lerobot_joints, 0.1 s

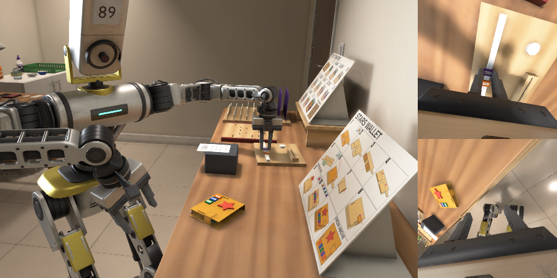R joints 100 50 -97 109 -68 69 -129, 412 -114 96, -4 42 -91, 7 -90 -42, 70. L joints 106 109 -101 99 -95 94 -59, 254 581 41, 0 0 -100, 75 66 0, 19. Torso joints 282. Base. Camera 990 -481 505, -67 67 -32, 71 71 1
{"right_j1.pos": 100.3, "right_j2.pos": 50.1, "right_j3.pos": -97.1, "right_j4.pos": 109.4, "right_j5.pos": -68.1, "right_j6.pos": 68.8, "right_j7.pos": -129.0, "right_grip.pos": 64, "left_j1.pos": 105.6, "left_j2.pos": 109.3, "left_j3.pos": -101.3, "left_j4.pos": 98.8, "left_j5.pos": -94.7, "left_j6.pos": 94.0, "left_j7.pos": -58.8, "left_grip.pos": 17, "t1.pos": 282.1, "forward.pos": 0.0, "left.pos": 0.0, "turn_left.pos": 0.0}

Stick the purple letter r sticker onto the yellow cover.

{"right_j1.pos": 100.3, "right_j2.pos": 50.1, "right_j3.pos": -97.0, "right_j4.pos": 109.3, "right_j5.pos": -68.0, "right_j6.pos": 68.8, "right_j7.pos": -129.1, "right_grip.pos": 64, "left_j1.pos": 108.5, "left_j2.pos": 108.2, "left_j3.pos": -100.6, "left_j4.pos": 105.0, "left_j5.pos": -93.9, "left_j6.pos": 98.1, "left_j7.pos": -54.1, "left_grip.pos": 9, "t1.pos": 281.5, "forward.pos": 0.0, "left.pos": 0.0, "turn_left.pos": 0.0}
